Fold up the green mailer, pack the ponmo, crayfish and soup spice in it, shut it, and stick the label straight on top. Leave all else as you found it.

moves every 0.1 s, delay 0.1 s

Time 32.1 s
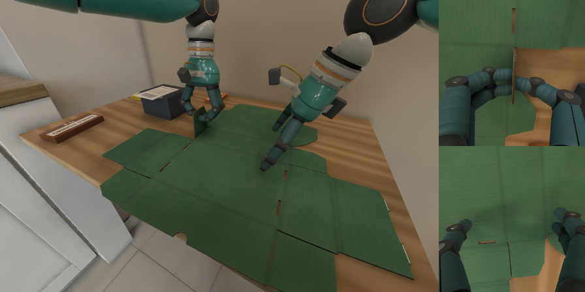C535 R527549324470593520545495589119t500432645i512567647m488568647e601487262 L487549351496599491410500543000t500509629i512494630m488495630e439482302 E512535

R494500494 L495500495e491497500
R497500497 L497500498
hold
hold
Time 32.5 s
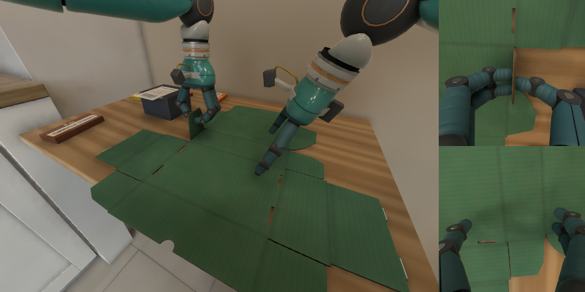C535 R525549321470593521546495589119t500432645i512567647m488568647e601488261 L485550349496600491410500544000t500509629i512494630m488495630e435482302 E512535

hold
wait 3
R500499501
hold
hold
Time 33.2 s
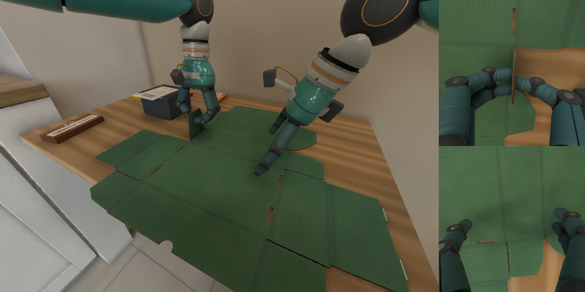C535 R525549321470593521546495589119t500432645i512567647m488568647e600488261 L485550349496599491410500544000t500509629i512494630m488495630e435482302 E512535

hold
R499507500 Lt500494496i500506496m500506496
R498515501e496504502 Lt500499500i500501500m500501500
R497518501 Lt500502500i500499500m500499500
R498515502 L498499497t500503500i500497500m500497500
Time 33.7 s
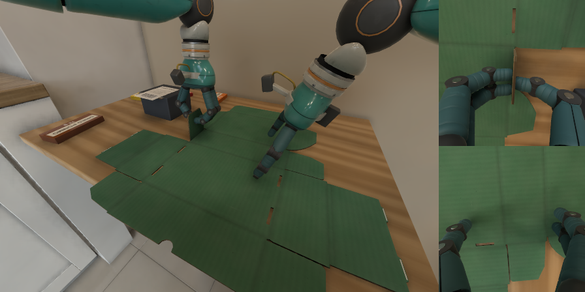C535 R524552321470593521546495589119t500432645i512567647m488568647e600488262 L485550349496599491410500544000t500510629i512494630m488495630e435482302 E512535

R499511501 L490496480t500504500i500496500m500496500
R499510499 L482494463500498500500t500507500i500490500m500490500
L483494458500491499500t500515501i500484500m500484500
Rt500503502m500499500 L490494460501483498500t500520503i500479500m500483500
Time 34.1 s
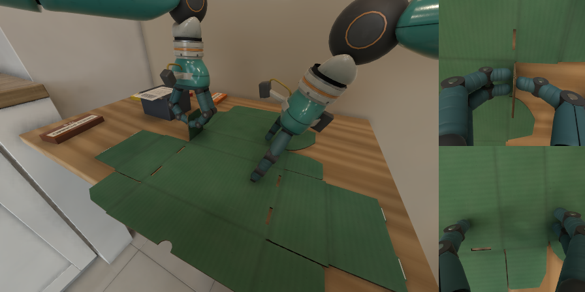C535 R524554322469593520545497589121t500429644i512567647m488568646e598490262 L481548341496600491410500544008t500515629i512489631m488490631e424482301 E512535

Rt500503502 L496496463502476497500t500514500m500483500
Rt500504502m500498501 L500497466502471496500m500489500e472502490
L501498467502469495500
L502498467503469496500
